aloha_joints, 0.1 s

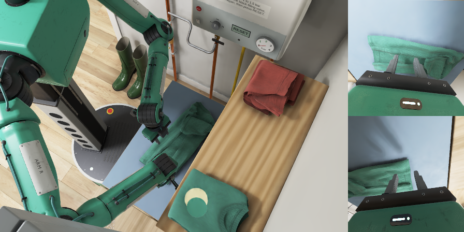R joints 78 54 -115 104 80 -58 -99, 484 -301 978, -10 7 -99, -48 -88 -2, 45. L joints 45 0 -81 90 37 -93 54, 439 -147 983, 13 -3 -99, 49 87 3, 43. Torso joints 888. Base. Camera 645 -533 2142, -14 38 -91, 98 21 -6
[0.786, -0.005, -1.421, 1.562, 0.654, -1.626, 0.943, 0.39, 1.359, 0.941, -2.013, 1.814, 1.401, -1.016, -1.728, 0.41, 0.888, 0.000, 0.000, 0.000]

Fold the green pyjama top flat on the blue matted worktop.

[0.805, -0.053, -1.468, 1.533, 0.668, -1.619, 0.994, 0.39, 1.353, 0.940, -2.012, 1.810, 1.398, -1.005, -1.730, 0.41, 0.888, 0.000, 0.000, 0.000]
